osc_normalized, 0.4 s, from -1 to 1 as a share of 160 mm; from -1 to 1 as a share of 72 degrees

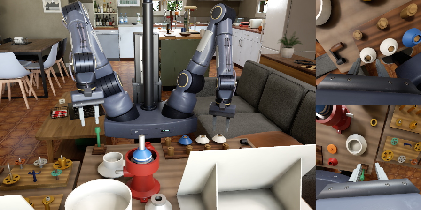R 362 -260 203, 0 0 -100, 27 -96 0, 40. L 239 308 77, 0 -1 -100, -48 -88 1, 45. Base. Camera 1280 -121 614, -93 12 -36, 13 99 0

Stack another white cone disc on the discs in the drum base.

[-0.003, -0.002, 0.001, 0.000, 0.000, 0.000, 0.26, -0.001, 0.004, -0.054, 0.000, 0.000, 0.000, 0.18, 0.000, 0.000, 0.000]
